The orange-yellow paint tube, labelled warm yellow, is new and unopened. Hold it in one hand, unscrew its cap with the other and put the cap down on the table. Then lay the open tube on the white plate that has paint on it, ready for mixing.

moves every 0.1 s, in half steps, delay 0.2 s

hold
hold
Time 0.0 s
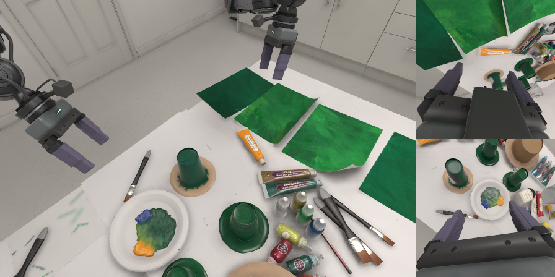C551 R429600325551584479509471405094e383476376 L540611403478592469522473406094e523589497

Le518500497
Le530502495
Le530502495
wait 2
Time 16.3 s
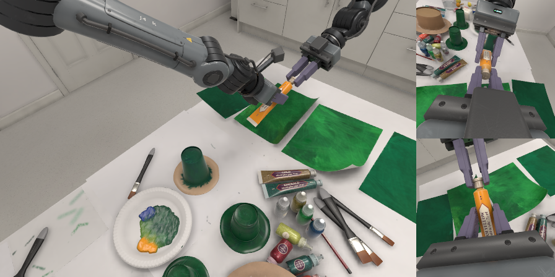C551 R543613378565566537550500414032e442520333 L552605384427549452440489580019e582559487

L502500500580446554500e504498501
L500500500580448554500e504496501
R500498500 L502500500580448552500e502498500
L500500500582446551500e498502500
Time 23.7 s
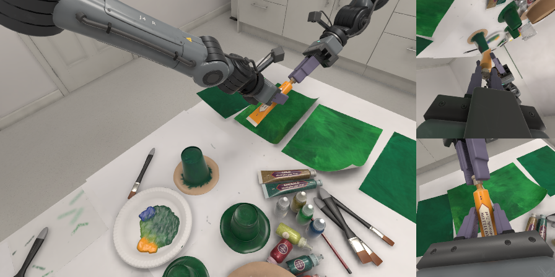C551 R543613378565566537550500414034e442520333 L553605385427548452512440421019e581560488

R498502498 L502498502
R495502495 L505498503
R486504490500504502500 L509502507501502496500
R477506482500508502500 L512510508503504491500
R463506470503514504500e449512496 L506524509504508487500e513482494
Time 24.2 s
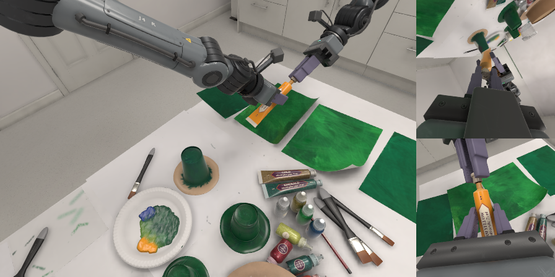C551 R543613378565566537550500414034e441520333 L554604386427548452512440421019e581560488

R450504458503522506500 L495538507507512481500e514478488
R439502449503528508500 L480546501508514474500e507486479
R434502442504532510500 L467552497507516470500
R431502440504534512500 L456554493509516468500
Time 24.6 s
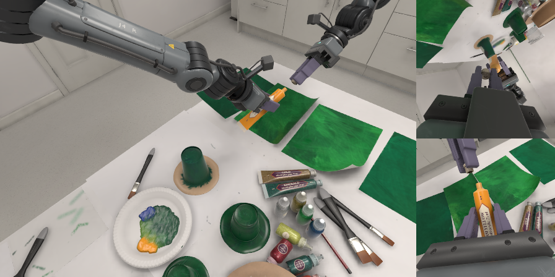C551 R535614372566568531540502409034e431521333 L555609387430557457502441419019e584557486

R431502440502532510500 L452552492509516468500
R431500440502532510500 L452552492509516468500
R431502440504534510500 L452552494509516468500
R431502440504534510500 L452550492509516468500
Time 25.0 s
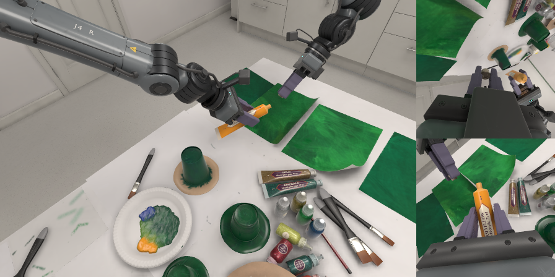C551 R520615359567572516516507402034e415519333 L546621386440574470479449417019e582557479

R429502441504534510500 L454550491509516468500
R429502441504534512500 L454550491509516468500
R430502443504534512500 L454550491509516468500
R430502443504534510500 L458550491509516468500
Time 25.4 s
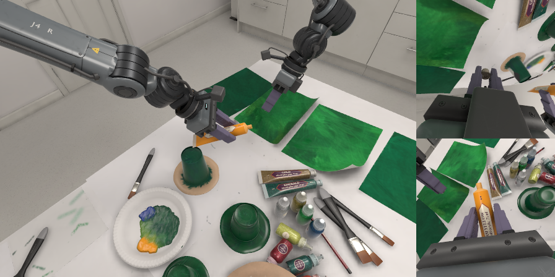C551 R505615346564577501490510401034e400516337 L536632384457588482458462418019e576558468

R427500441502532510500 L460552492509516468500
R427500441502532510500 L468556493509516468500
R427502441504534510500 L477558494509514470500
R428502443504534512500 L487556494508512474500
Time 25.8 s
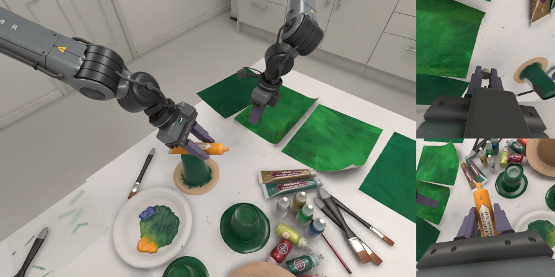C551 R489615333556582488465511407034e388514342 L526644383478597492441480422019e566558455

R430502443504534512500 L493554495505510479500
R432508444504534510500 L498546498502508488500
R433518448504534510500 L500536500501504494500
R438530454502534510500 L500528500
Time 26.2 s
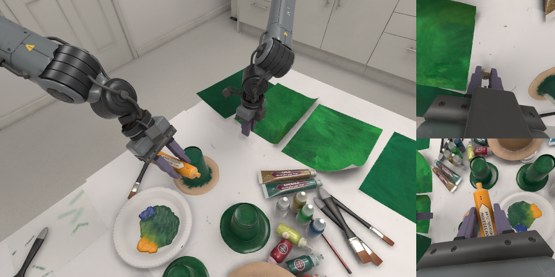C551 R473616320545586477441509420034e380513347 L523656381497600499431497428019e552559445

R440544455502534512500 L500522500500500498500
R444556459504532512500 L500514500
R449560462504532510500 L500508500
R454554467501530508500e533510480 L500508500
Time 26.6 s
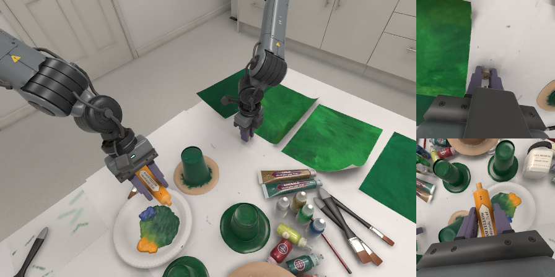C551 R459622309531590469422506438034e379513347 L522663381500600500430500429019e547561443

R461546472501526508500e530510483
R472532478501518506500e522510488
R480522487503512504500
hold
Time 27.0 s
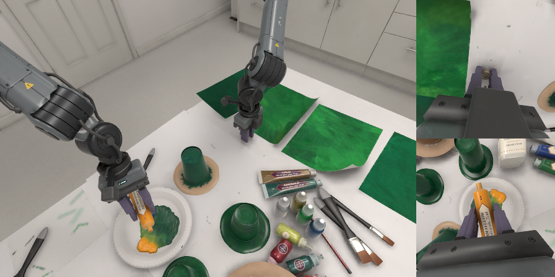C551 R449634302518592465410502457034e386516343 L522663381500600500430500429019e547560443

hold
hold
hold
R500504500 L500504500
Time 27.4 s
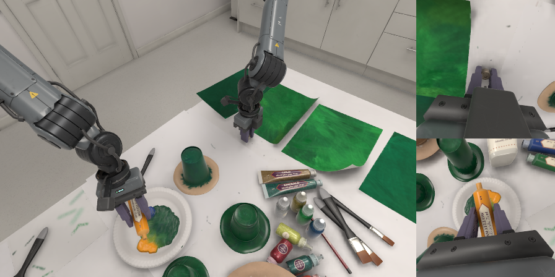C551 R446637300515593465408501462034e388517342 L522663381500600500430500429019e547560443

R502512500 L500502500500500500523
R504520499
R506528497
R508536497
R510542496 L500500500
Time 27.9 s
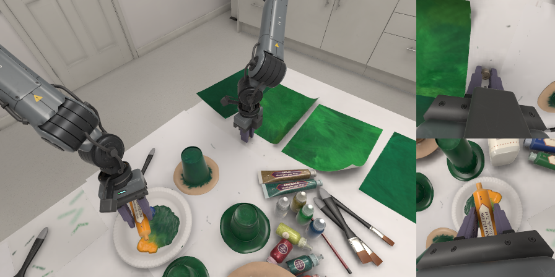C551 R447640300515593466408501462034e389518342 L522663381501600500430500429019e547560443

R512542496
R510542496
R508536497 L502490500
R506530497 L500476500
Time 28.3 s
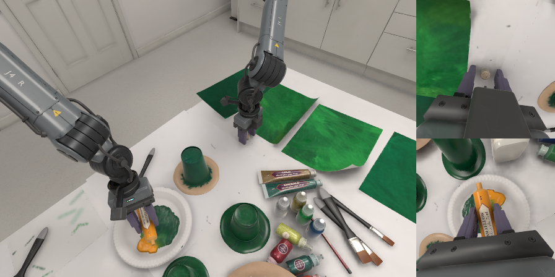C551 R449649299515593466408501462034e396523339 L522663381500600500430500429042e547561443

R505524495 L501456506496500501500
R501520496 L500438512492500499500
R502518500 L500426526484500499500e567512560
R500516500e505516503 L498420537476500500500e572518581
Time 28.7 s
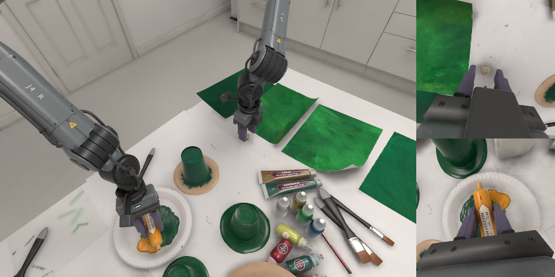C551 R450656298515593466408501462034e401528339 L522658382500600498430499429042e551560445

R500516502e503516504 L499420545472500501500
R500514502 L497424543471500499500
R500508498 L497442533478500500500
R497504496 L497464521486500500500
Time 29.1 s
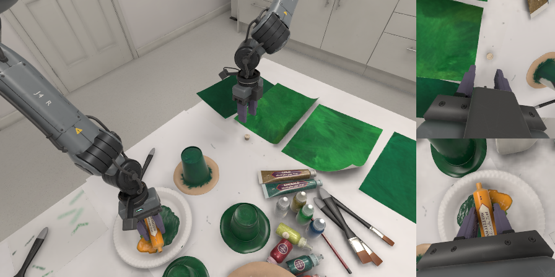C551 R450660298515593466408501462034e403531339 L522641389501598482430488430042e566562460

L497484509
hold
hold
hold
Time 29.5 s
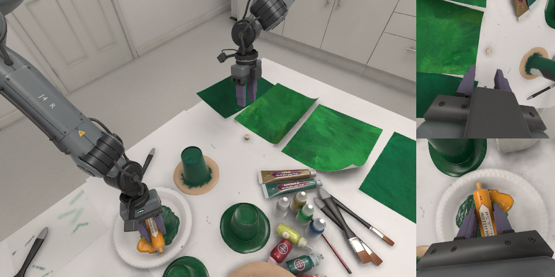C551 R450661298515593466408501462034e404532339 L522632394501596470429480432042e572562469

R500500502500500502520
L500500500
hold
hold
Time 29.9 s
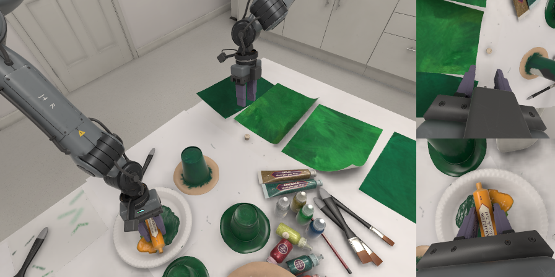C551 R450661298514593466408500462034e404532339 L522632394501596471429480432042e572562469

hold
hold
R500498500
R499490504
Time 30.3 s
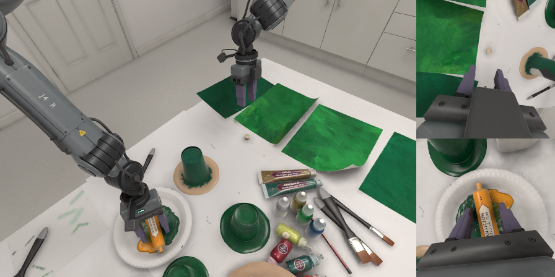C551 R450661298514593466408500462054e404532339 L522632394501596471429480432042e572562469

R495476509
R492456515
R489438522
R487422529
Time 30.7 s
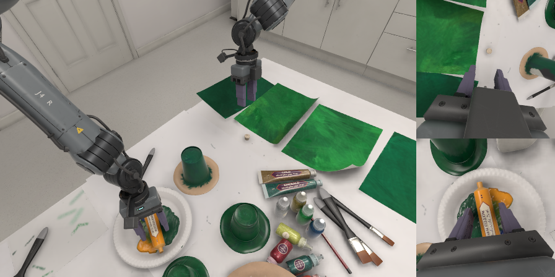C551 R450659299514593466408500462054e402530339 L522632394501596471429480432042e572562469

R485412533
R487416531
R490430526
R493450519500500500500
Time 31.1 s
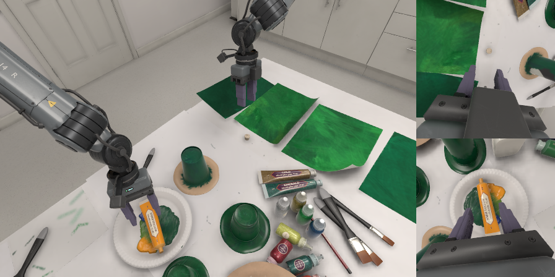C551 R447642305514593465408500462054e388520342 L522632394501596471429480432042e572562469

R496470511
R497486505
hold
hold
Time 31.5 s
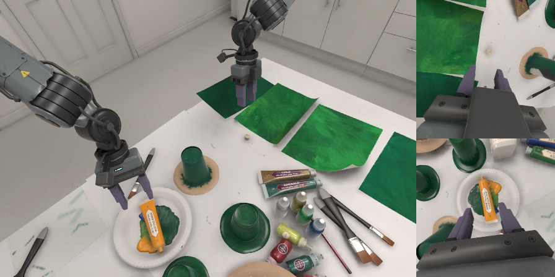C551 R445630310514593465408500462054e380515347 L522632394501596471429480432042e572562469

hold
hold
hold
hold
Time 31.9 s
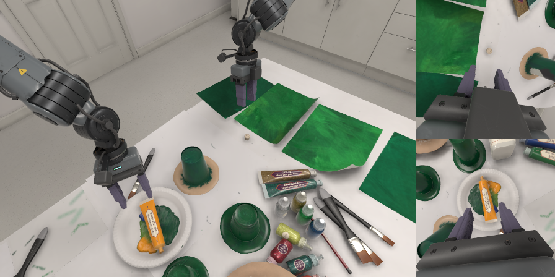C551 R445630310514593465408500462054e379515347 L522632394501596471429480432042e572562469

hold
hold
hold
hold
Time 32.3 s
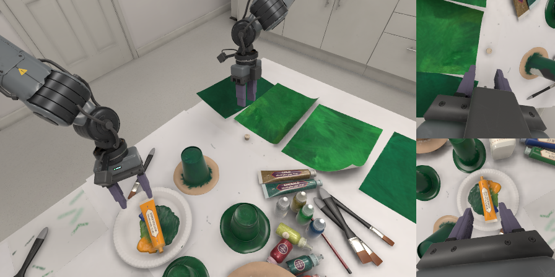C551 R445630310514593465408500462054e379515347 L522632394501596471429480432042e572562469

done
